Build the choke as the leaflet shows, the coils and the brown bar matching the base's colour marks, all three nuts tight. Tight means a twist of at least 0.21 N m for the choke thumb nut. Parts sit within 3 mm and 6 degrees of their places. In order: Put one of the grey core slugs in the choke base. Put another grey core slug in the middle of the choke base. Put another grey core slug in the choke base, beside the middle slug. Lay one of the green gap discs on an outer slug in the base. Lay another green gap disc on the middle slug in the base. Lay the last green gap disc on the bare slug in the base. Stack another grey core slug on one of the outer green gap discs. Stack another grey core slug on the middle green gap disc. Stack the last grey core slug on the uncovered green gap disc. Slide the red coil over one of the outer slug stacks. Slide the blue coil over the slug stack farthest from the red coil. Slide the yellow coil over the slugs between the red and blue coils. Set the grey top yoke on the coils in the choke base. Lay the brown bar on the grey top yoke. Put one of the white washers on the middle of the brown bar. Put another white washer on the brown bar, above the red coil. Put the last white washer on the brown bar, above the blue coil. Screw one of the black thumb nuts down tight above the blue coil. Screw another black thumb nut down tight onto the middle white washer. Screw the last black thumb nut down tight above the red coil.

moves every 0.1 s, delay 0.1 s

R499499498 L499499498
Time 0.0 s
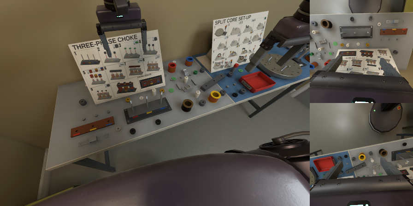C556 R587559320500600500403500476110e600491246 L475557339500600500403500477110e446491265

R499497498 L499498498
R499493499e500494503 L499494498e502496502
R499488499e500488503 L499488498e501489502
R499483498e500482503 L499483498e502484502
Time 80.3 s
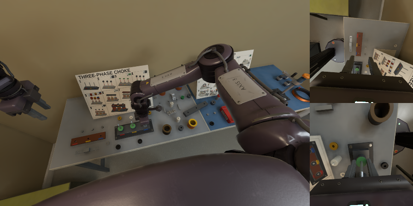C556 R484663320501600500522500403031e547554318 L390601303500600500478500598041e375523231

hold
hold
hold
hold
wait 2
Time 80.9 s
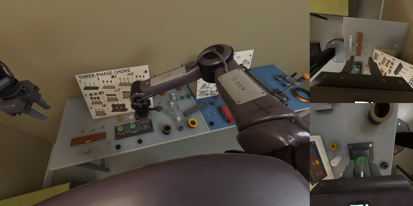C556 R484663320500600500522500403041e547554318 L390601303500600500478500598041e375523231

R502499500
hold
hold
hold
R502487499
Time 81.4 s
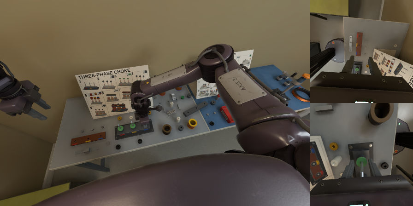C556 R484663320500600500522500403041e547554318 L390601303500600500478500598041e375523231

R502472499
R501459499
R503452500500500500503e509472500
R511455503
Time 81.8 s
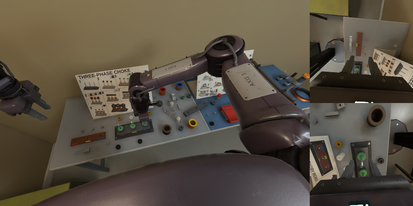C556 R484649320500600500522500403041e550548319 L390601303500600500478500598041e375523231

R522466507500499500500
R536485512
R548501517500499500500
R552508518500498500500e540499493
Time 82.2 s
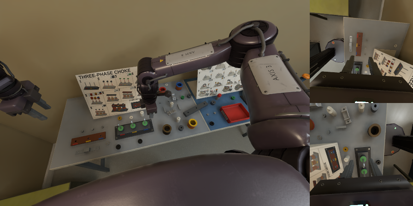C556 R496638325500600500524500403044e562539318 L390601303501600500478500598041e375523231

R552508518500498500500e537499491
R551508518500498500500e536502489
R551509517e535502487
R550508518500499500500e532502486
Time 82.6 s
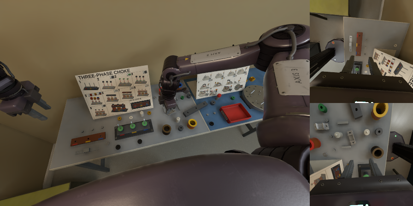C556 R519642333500600500526500404044e580539313 L389602303500600500478500598041e374523231

R551508518500498500500e530502485
R551509518500498500500e527502485
R551509518501498500500e525507485
R551508519e523512485
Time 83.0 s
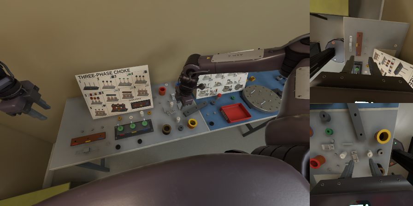C556 R541646341499600500529500404044e594540306 L389601303500600500478500598041e374523231

R551508518500499499500
R551508517500498499500
R550508517500498500500e512511490
R550508518500498500500
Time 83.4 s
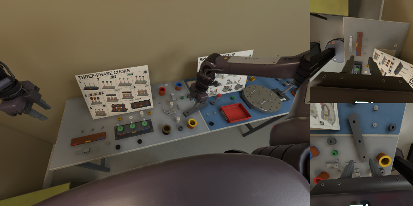C556 R561650349500600500531500405044e603544299 L389602303500600500478500598041e374523231

R551508518
R550508518501499500500
R550508518501498500500
R550508518
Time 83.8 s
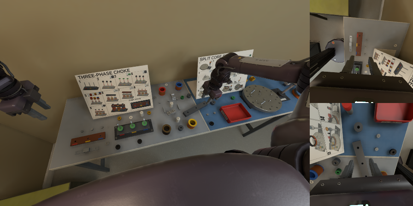C556 R583654357499600500534500406044e606547296 L389601303500600500478500598041e374523231

R547508517500498499500
R538507513
R526505509501499500500
R513502504e494508504
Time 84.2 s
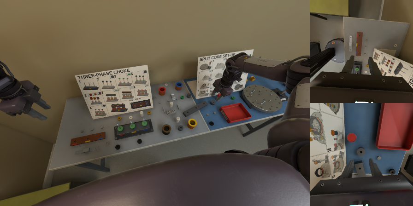C556 R605658365500600499536500407044e603551299 L389601303500600500478500598041e374523231

Re497506502
hold
R499499498
hold
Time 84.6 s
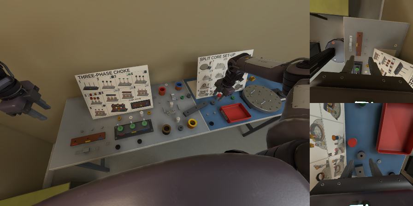C556 R607658366500600500537500407044e603553300 L389601303500600500478500598041e374523231

hold
R499500498
R498500498
hold
hold
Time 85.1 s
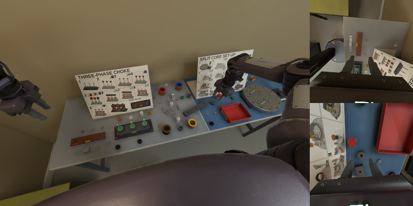C556 R607659366500600500537500407044e603553299 L389601303500600500478500598041e374523231

hold
R500508499
R500518499
R500526499
R499528499
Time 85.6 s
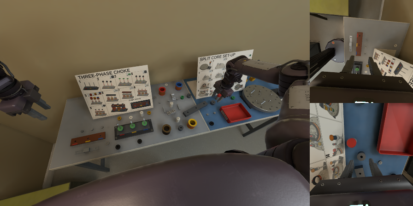C556 R607663366500600500537500407044e601555301 L389601303500600500478500598041e374523231

R499521498
R500512498
hold
hold
